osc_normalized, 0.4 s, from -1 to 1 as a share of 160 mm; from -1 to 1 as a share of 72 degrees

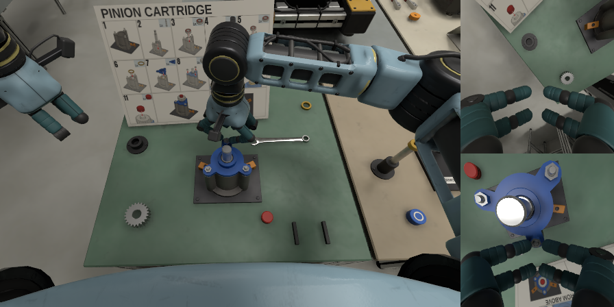R 416 -4 105, 0 0 -100, 31 95 0, 12, tips 19 -15 109, 19 14 109, -19 9 106, -19 -9 107. L 372 287 216, 0 0 -100, -60 -80 0, 14, tips 19 15 109, 19 -15 109, -19 -14 109, -19 14 109. Base. Camera 120 0 544, 49 -2 -87, -3 -100 0

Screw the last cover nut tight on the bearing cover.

[-0.030, 0.088, -0.001, -0.002, 0.004, 0.655, 0.79, 0.000, 0.000, 0.000, 0.000, 0.000, 0.000, 0.000, 0.019, 0.014, 0.000, -0.015, 0.008, 0.000, 0.000, 0.000, 0.000, 0.000, 0.000, 0.76, 0.000, 0.000, 0.000, 0.000, 0.000, 0.000, 0.000, 0.000, 0.000, 0.000, 0.000, 0.000, 0.000, 0.000, 0.000]
